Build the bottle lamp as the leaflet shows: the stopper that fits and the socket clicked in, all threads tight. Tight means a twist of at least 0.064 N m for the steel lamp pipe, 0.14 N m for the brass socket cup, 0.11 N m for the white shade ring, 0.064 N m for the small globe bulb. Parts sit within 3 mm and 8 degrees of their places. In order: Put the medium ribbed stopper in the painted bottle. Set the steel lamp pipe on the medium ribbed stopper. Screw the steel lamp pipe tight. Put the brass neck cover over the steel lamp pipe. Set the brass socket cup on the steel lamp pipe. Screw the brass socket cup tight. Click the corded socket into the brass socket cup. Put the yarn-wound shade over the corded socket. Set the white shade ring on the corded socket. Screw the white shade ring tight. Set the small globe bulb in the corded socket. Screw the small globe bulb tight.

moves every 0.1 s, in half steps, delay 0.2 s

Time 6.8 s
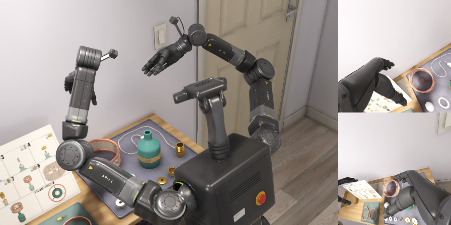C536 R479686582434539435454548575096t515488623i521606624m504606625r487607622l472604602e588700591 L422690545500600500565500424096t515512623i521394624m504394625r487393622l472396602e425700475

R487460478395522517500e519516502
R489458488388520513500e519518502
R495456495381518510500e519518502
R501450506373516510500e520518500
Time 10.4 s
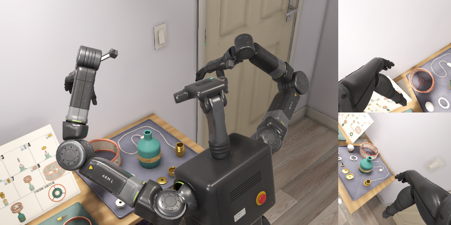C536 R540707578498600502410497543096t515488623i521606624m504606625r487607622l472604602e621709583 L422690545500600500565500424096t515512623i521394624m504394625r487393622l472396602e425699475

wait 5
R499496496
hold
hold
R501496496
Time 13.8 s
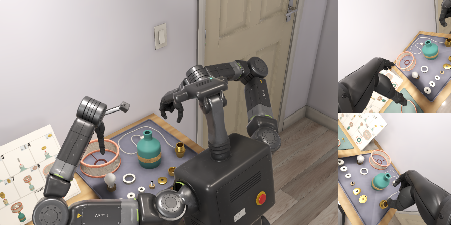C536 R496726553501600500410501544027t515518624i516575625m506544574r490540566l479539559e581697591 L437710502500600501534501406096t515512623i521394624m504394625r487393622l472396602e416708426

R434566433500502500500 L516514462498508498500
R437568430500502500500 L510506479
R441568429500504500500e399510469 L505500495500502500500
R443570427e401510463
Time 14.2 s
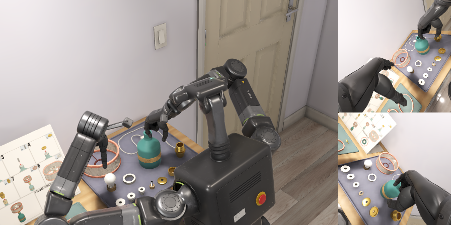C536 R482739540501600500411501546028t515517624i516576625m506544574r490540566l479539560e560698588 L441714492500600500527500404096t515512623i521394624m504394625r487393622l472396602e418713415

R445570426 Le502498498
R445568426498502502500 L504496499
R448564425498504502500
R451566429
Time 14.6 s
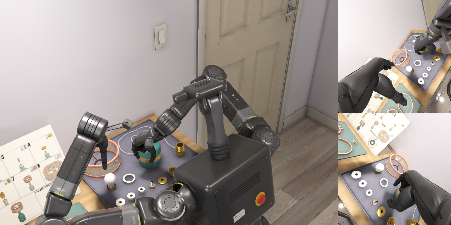C536 R470754526501600500412501548028t515517624i516576625m506544574r490540566l479539560e540700580 L441714492500600500526500404096t515512623i521394624m504394625r487393622l472396602e418714414

R456562440500502500500
R465558454500502500500e442560460
R476552464e457566473
R487546478500502502500e472568484
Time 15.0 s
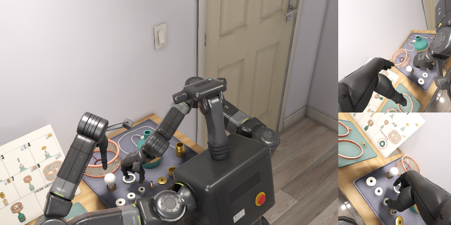C536 R460767513501600500413501549028t515517624i516576625m506544574r490540566l479539560e523706570 L441714492500600500526500404096t515512623i521394624m504394625r487393622l472396602e419713414

R494534491e484556491
R499518496
R502504500
hold
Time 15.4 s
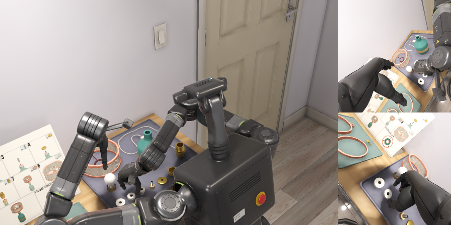C536 R457775509501600500414501550028t515517624i516576625m506544574r490540566l479539560e517719566 L441714492500600500526500404096t515512623i521394624m504394625r487393622l472396602e419713414

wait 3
R504498501 L504496499
R505498503
hold
hold
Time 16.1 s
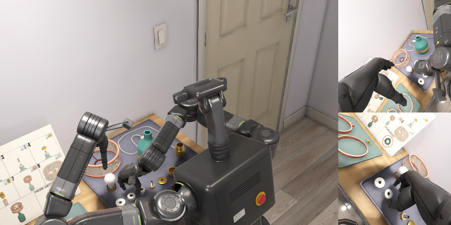C536 R457775509501600500414500550028t515517624i516576625m506544574r490540566l479539560e517720566 L441714492500600500526500404096t515512623i521394624m504394625r487393622l472396602e419713414

L504498501
hold
R502504500
R502518498e496536499
R502532498t500505500i499496500e496556499
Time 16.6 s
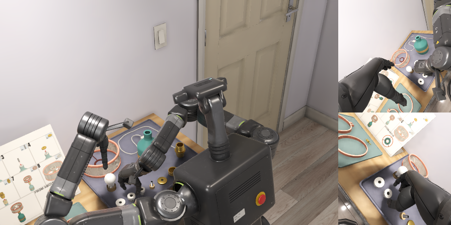C536 R458776509501600500414500550028t515517624i516576625m506544574r490540566l479539560e517720567 L441714492500600500526500404096t515512623i521394624m504394625r487393622l472396602e419713414

R504532499i499495500e498556498
R502524502500498502500t500505500i500495500e502540500
R504512499t500504500i500494500e502530500 L504496499
Rt500503500i500494500e502522502
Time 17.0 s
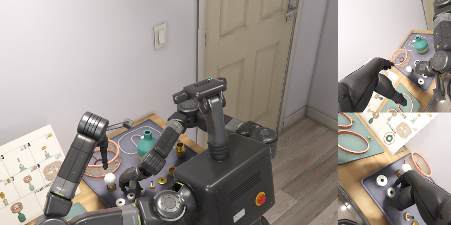C536 R458781509501600500414501550022t515521624i515572626m506544574r490540566l479539560e517728567 L441714492500600500526500404096t515512623i521394624m504394625r487393622l472396602e419713414

R502498500t500503500i500494500
Rt500504500i500494500
Rt500501500i500497499
Rt501507499i501493498m500500499r500500499l500500499
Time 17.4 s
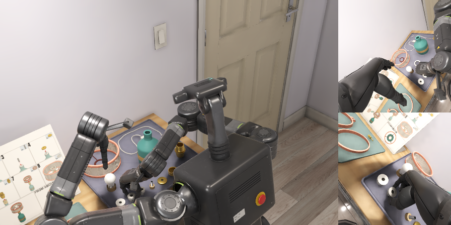C536 R458782509500600500413500550016t515524624i515566626m506544574r490540566l479539560e517733567 L441714492500600500526500404096t515512623i521394624m504394625r487393622l472396602e419713414

Rt501512497i502488496m500500497r500500497l500500497
Rt501515496i502487496l501500497
Rt501515496i502486496m500500497r500500497
R504484501m500500497r500500497l501501497
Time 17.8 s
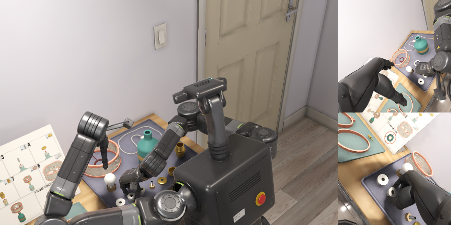C536 R458782509500600500413500550014t515525624i515565625m506544572r490540564l479539558e517733567 L441714492500600500526500404096t515512623i521394624m504394625r487393622l472396602e419713414

R505464505m500500497
R512444524m500500497r500500497l500500498e515466519
R519434547i502485496m500500497r500500497l500500498e533438536
R528428570e552430550
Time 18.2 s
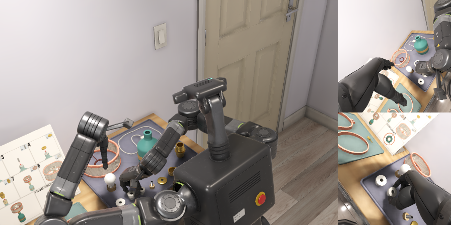C536 R458778510500600500413500549014t515526624i515565625m506544569r491540561l479540555e517732567 L441714492500600500526500404096t515512623i521394624m504394625r487393622l472396602e419713414

R530422579m500500497r499501497l500501498e563442553
R531420583e569458552
R527416586m500500497l500501498
R523416585
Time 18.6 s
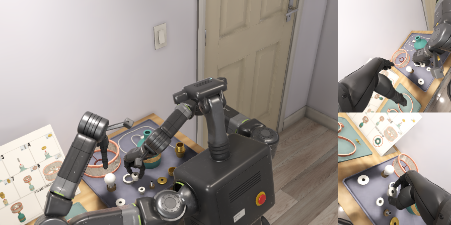C536 R463765523500600500413500550014t515526624i515565626m506544565r490541558l479541552e526720576 L442714492500600500526500404096t515512623i521394624m504394625r487393622l472396602e419713414

R521414585m500501498r500502499l500501499
R519416584
R519418586
R518434582
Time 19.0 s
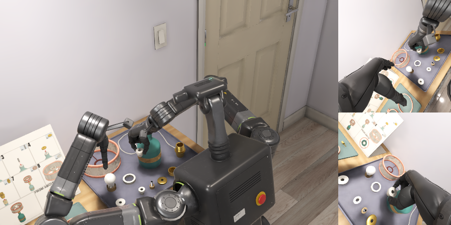C536 R467748540500600500413500549014t515526624i515565626m507545562r490542556l478542551e540713585 L441714492500600500526500404096t515512623i521394624m504394625r487393622l472396602e419713414

R520448580
R522474569
R521492559e545506517
R515512538e529512512
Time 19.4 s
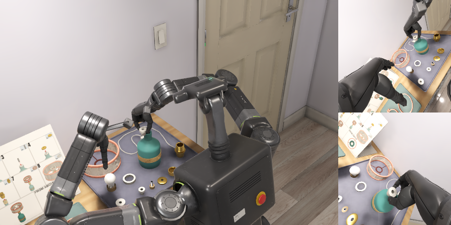C536 R470736556500600500413500550014t515526624i515565626m506545562r490543556l478542551e552710589 L441714492500600500526500404096t515512623i521394624m504394625r487393622l472396602e419713413

R508520519e516510507
R503518503
R504508501
hold
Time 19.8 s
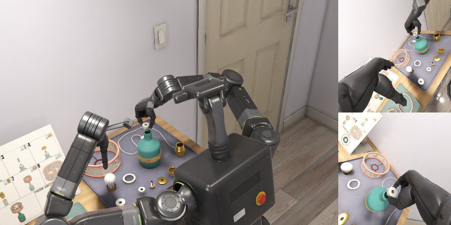C536 R472739563500600500413500549014t515526624i515565626m506545562r490543556l478542551e558712592 L441714492500600500526500404096t515512623i521394624m504394625r487393622l472396602e419713414

hold
hold
R504500499
R505502497
R505506497
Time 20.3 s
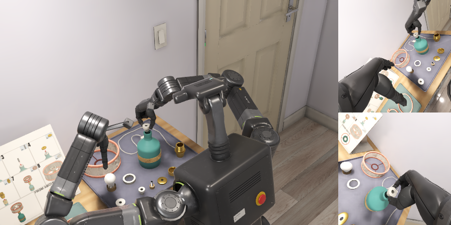C536 R472739563500600500413500550014t515526624i515565626m506545562r490543556l478542551e559712592 L441714492500600500526500404096t515512623i521394624m504394625r487393622l472396602e419713414

R506508499
R504508499
R502508500
R502510500
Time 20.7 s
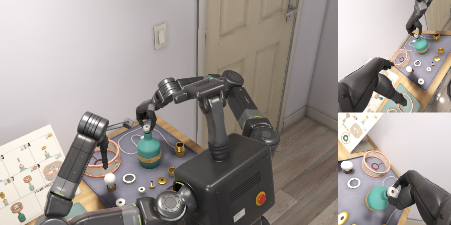C536 R473741563500600500413500550014t515526624i515565626m506545562r490543556l478542551e559713592 L441714492500600500526500404096t515512623i521394624m504394625r487393622l472396602e419713414

R502510500
R504510499
R504510499
R502510500
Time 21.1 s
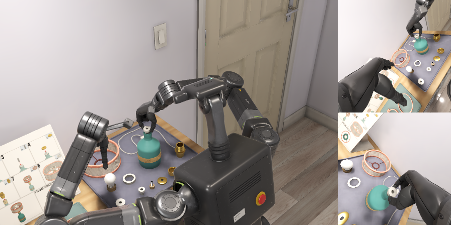C536 R473743563500600500413500550014t515526624i515565626m507545562r490543556l478542551e559714593 L441714492500600500526500404096t515512623i521394624m504394625r487393622l472396602e419713414

R502508502
hold
hold
R502500500500502500500t502513497i502487496
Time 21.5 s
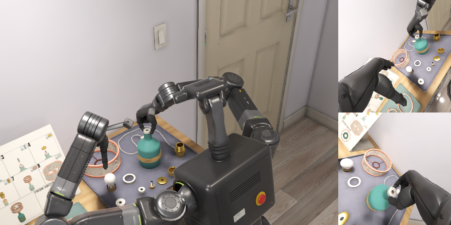C536 R473745563500600500413500550015t515525624i515564626m507545562r490543556l478542551e559715593 L441714492500600500526500404096t515512623i521394624m504394625r487393622l472396602e419713414

Rt501506499i501493498
R502498500t500499500i500501500
hold
Rt500499500i500502500
Rt500498500i500502500
Rt500497500i500503500
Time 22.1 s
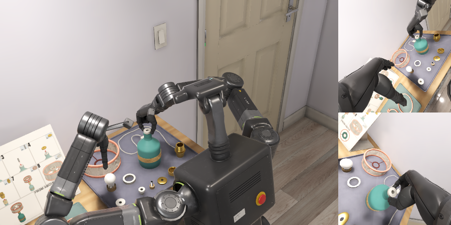C536 R473745563500600500414500550018t515523624i515566626m506545562r490543556l478542551e559715593 L441714492500600500526500404096t515512623i521394624m504394625r487393622l472396602e419713414

Rt500496500i500503500
Rt500498500i500505500m500499504r500498502l500499501
Rt500501500i500503500m500499506r500498506l501498505
Rm500500507r500500505l500499504
R504496499m500500506r500500503l501498504
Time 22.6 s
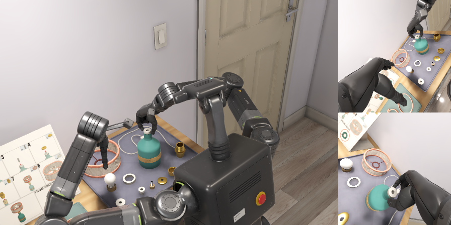C536 R473745563500600500414500550023t515520624i515570626m506545563r490542556l478542551e559716593 L441714492500600500526500404096t515512623i521394624m504394625r487393622l472396602e419713414

R504490499m500500505r500500502l501498503
R504482499m500499504r500500502l501499503
R504476499i500499500r500499504l500500503
R503478497t500506500i500493500
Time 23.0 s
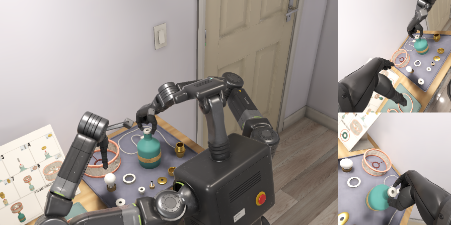C536 R473745563500600500414500550022t515521624i515572626m507544571r490541562l479539556e559715593 L441714492500600500526500404096t515512623i521394624m504394625r487393622l472396602e419713414

R503486497500504500500t500511500i500488500
R502494500500506500500t500503500i500496499
R502498502500508500500t501508498i501491497m500500498r500501498l500501499
R502500502500508500500t500502500i500497500m500500501r500500501l501500500
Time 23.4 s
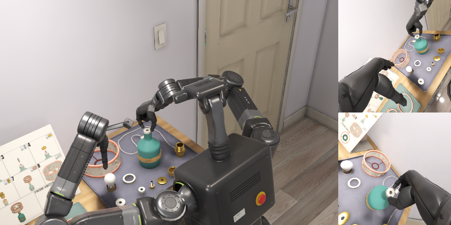C536 R473741562500600500414500551013t515527624i515566626m507543574r490540566l479539559e559713592 L441714492500600500526500404096t515512623i521394624m504394625r487393622l472396602e419713414

R504498499500508500500i500499501r500500501l500500501
R504498499500506502500t500501501i500501501l500500501
Rt500502500i500498500
Rt500507498i501492498m500500498r500500498l500500498
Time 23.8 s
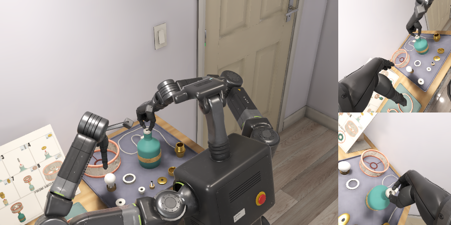C536 R473742562500600500417500555006t515531624i515561625m507543574r490540566l479539559e558713592 L441714492500600500526500404096t515512623i521394624m504394625r487393622l472396602e419713414

R502498500t500502499i500498499m500501500r500500499l501500500
Rt500499501i500502501r500500501
R502500500r500500501l500500501
R502504500
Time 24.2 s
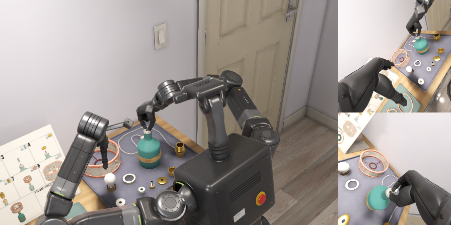C536 R473741562500600500418500557000t515536623i516556624m507543573r490540565l479539559e558713592 L441714492500600500526500404096t515512623i521394624m504394625r487393622l472396602e419713414

R502510500
R504512499
R504516499
R504522501500500498500
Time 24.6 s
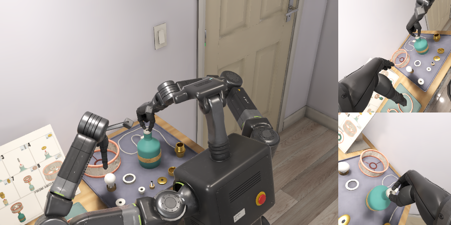C536 R473742562499600500418499557004t515533625i516560626m507544574r490540566l478539560e558713592 L441714492500600500526500404096t515512623i521394624m504394625r487393622l472396602e419713414

R502526502i499501499
R502526502
R504528501t500501500
R502530502
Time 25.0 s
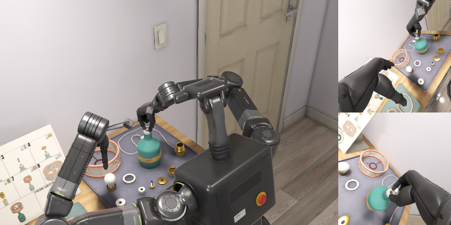C536 R473743562499600500418499557004t515533625i516560625m507544574r490540566l478539560e558714592 L442714492500600500526500404096t515512623i521394624m504394625r487393622l472396602e419713414

R502532502t501505499i501497499m500499499
Rt501510497i501491497m500500497r500500497l501500498
Rt502514496i502487496
Rm500500497r500500497l501500497
Rt502514496m500500497r500500497l501500497
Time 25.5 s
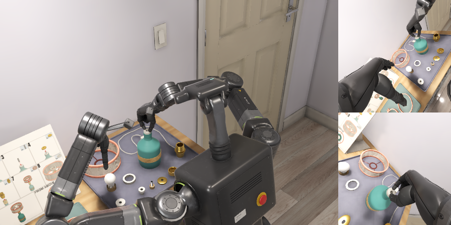C536 R473743562498600500418499557004t514534624i515562625m507544573r490540565l479539559e558714592 L442714491500600500526500404096t515512623i521394624m504394625r487393622l472396602e419713414

Rm500500497r500500497
Rm500500497r500500497l500500498
Rm500500497r500500497l500500498
hold
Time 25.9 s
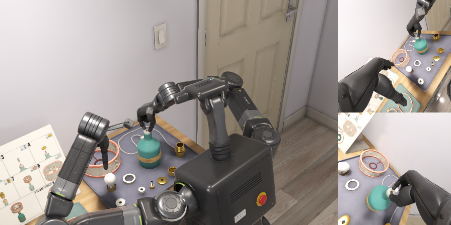C536 R473743562498600501418498557004t514534624i515561625m507544569r490540561l479539556e558714592 L442714491500600500526500404096t515512623i521394624m504394625r487393622l472396602e419713414

Rm500500497r500501498l500501498
Lt500501499i500498499
Rm500500497r499501498l500501498 Lt500508497i500491496m500495498r500498499
Lt499515492i500484491m500490494r500492495l499495497
Lt501520487i500479485m500482487r500485490l499489492
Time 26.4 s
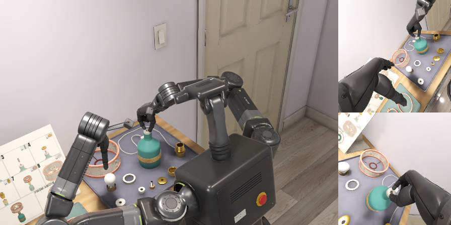C536 R473743562498600501418498557004t514534624i515561625m507544565r491541558l479540553e558714592 L442714491500600500526500404096t515512623i521394624m504394625r487393622l472396602e419713414

Rm500501499r500502499l500501499 Lt501517487i500484488m500482486r500483488l498483485
Lt499509491i500490490l499487488
Lt499504495i500495494m500493494r500492494
Lm500497498r500494495l499496495
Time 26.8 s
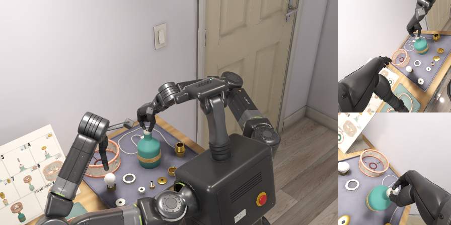C536 R473743562498600501418498557004t514534624i515561625m507545563r490541556l478541551e558714592 L442714491500600500526500404096t516533611i521375613m504376613r487379612l471385594e419713414

Lt501500500i500501501m500500501r500498499l500498498
R502516502 L500510516501500494500t500494506i500508507m500506506r500508506l502505505
R502490502 L500524539503502485500t500488510i500511510m500512510r500513510
R500466490500496498500t502511497i502488497m499499501r500500501l500500501 L500542566505502476500t500488509i500512509m500512509r500511508l501505505
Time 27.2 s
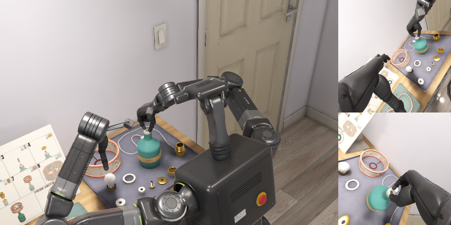C536 R473743562498600501418498557004t514534624i515561625m507545563r490543556l478541551e558714592 L442714491500600500526500404096t515536606i521371607m504370608r487370606l470378587e419713414

R499446467500490500500t501503499i501495499m499501503r500498503l501498502 L504552583508504470500t500491505i500506504m500506504r500505504l500503503
R503462432500484500500t500490502i499509502m499499509r500498506l501498504 L508560592509504465500t500495503i500504502r500502501l500504504
R510500406500482500500t499487502i498512502m500499510r500499508l501498507 L510564598510504461500t500489505i500511504m500505501
R511536393500482500500r500499507e458502485 L507566603510502461500t500504497i500501500m500502501
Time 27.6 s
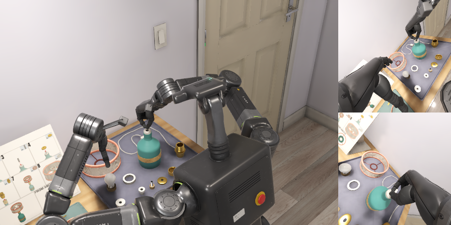C536 R473738560500600500416500554000t516541622i517554623m506545564r490542557l478541552e556711591 L442721503514599503525499403096t515524617i521383618m504382619r487383615l471383593e417716417

R511552395500482500500r500500504e456510485 L507568605510502461500t500504498i500498499m500501501
R512562399500480500500t500498500m500500501e453518484 L513568604510502461500t500497501i500499500m500500501
R514568405498480500500l500500501e451528480 L517568603510502461500t501479507i500511504m500506501
R512578417498486498500 L521570602510502461500t500501500i500499500m500499500
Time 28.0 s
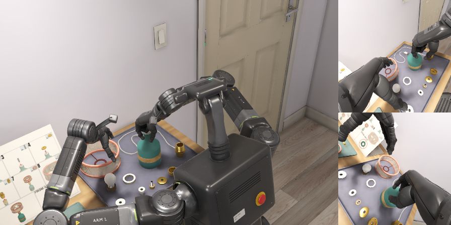C536 R474742540500600501410500544011t515529624i515566625m506544574r490540566l479539559e548710588 L444734523539592507522498402096t515522617i521387619m504384619r487384616l472386596e414723426

R510582436498492498500 L523570601510504461500m500498500
R509582465 L530568596510504463500
R508576492 L539564590508502463500t500504498
R504564509 L547556573507500468500e513556557
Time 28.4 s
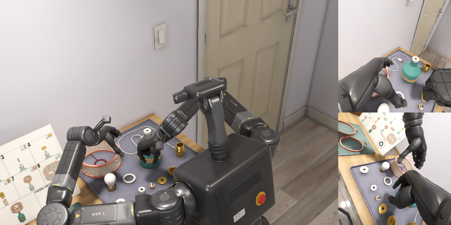C536 R476757524500600500406500535012t515528624i515566625m506544574r490540566l479539559e538717584 L448746543562577511519499402096t515518620i521387620m504385620r487384616l472387596e413733439

R503550514 L553546556508500472500e514548542
R502532510 L553534535506500482500
R503516505 L548526520502500491500
L533512509502500498500
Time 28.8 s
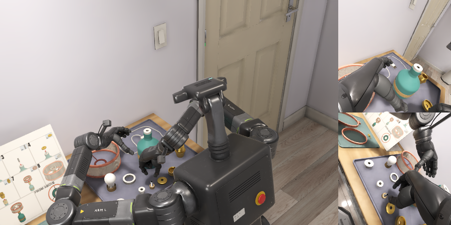C536 R476770524500600499406501534012t515528624i515566625m506544574r490540566l479539559e539725585 L457757558578561513517499402096t515521618i521385619m504384620r487384616l472387596e415744451

L517504502
L508500500
hold
hold
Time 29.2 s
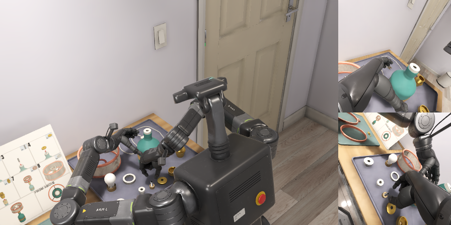C536 R477772525500600500406501534012t515528624i515566625m506544574r490540566l479539559e539726585 L463761561581557514517500401096t515522618i521385619m504384620r487384616l472387596e416747453

R502512502 L519510502
R502524502502500502500 L538524504
R502534502 L551534507
R502532500t500503500i500497500e500514500 L549530508t500497502i500503502m500503502r500501501l500503502
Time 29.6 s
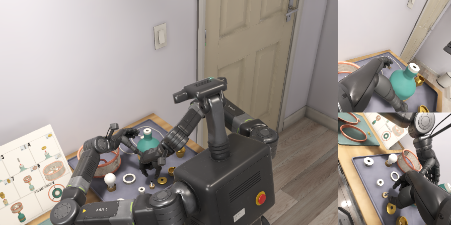C536 R477773525500600500406501534012t515528624i515566625m506544574r490540566l479539559e539727586 L464761561581557514517500402096t515522618i521385619m504384620r487384616l472387596e416747454

R502526500t500505500i500495500 L540524505t500495503i500505503m500505503r500504503l500505504
R502518500 L531518503t500494503i500505503m500506503
R502510500t500504500i501495500 L519512502t500494503i500505503m500506503r500505503l500505503
Rt500504500i501495500 L511506502i500505503m500505503r500505503l500506504
